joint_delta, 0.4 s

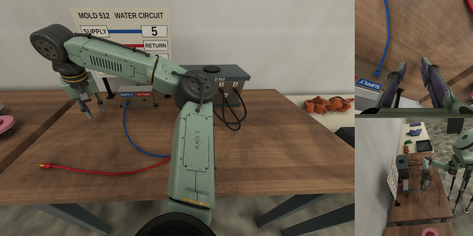R joints 16 113 -71 95 104 -98 51, 658 309 118, 20 12 -97, -54 84 -1, 36. Torso joints 558. Base. Head -2 40. Camera 241 -3 417, 76 -3 -64, -4 -100 0

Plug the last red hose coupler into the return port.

R463487524534520510410500 B500500500
